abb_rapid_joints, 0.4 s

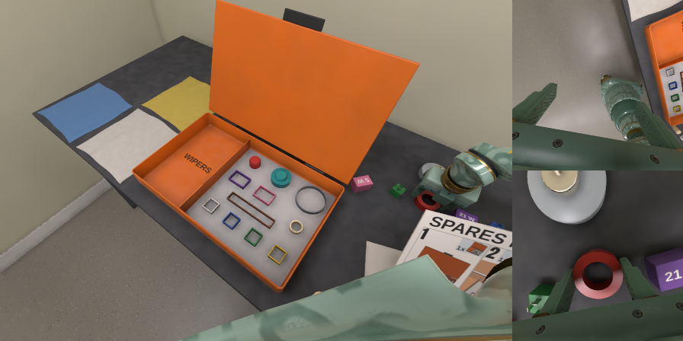R joints 82 87 -128 92 -118 41 -119, 286 -586 14, 9 -13 -99, -81 -59 0, 61. L joints 108 64 -81 100 154 -140 92, 438 364 401, 0 0 -100, 0 -100 0, 110. Torso joints 390. Base. Head -17 54. Camera 118 -21 617, 56 -17 -81, -29 -96 0
T_ROB_R: MoveAbsJ [81.8,87.1,-128.1,92.0,-117.7,41.1,-118.8], vmax, fine, tool0;
T_ROB_R: g_MoveTo 60.8;
T_ROB_L: MoveAbsJ [107.8,63.9,-81.3,100.1,153.7,-140.1,92.3], vmax, fine, tool0;
T_ROB_L: g_MoveTo 110.0;
Set_torso [389.9];
Set_base [0.0,0.0,0.0];
Set_head [-17.1,54.4];

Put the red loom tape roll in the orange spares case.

T_ROB_R: MoveAbsJ [85.3,94.0,-122.8,98.7,-121.8,51.6,-124.6], vmax, fine, tool0;
T_ROB_R: g_MoveTo 55.1;
Set_base [0.2,0.1,0.0];
Set_head [-17.0,54.4];
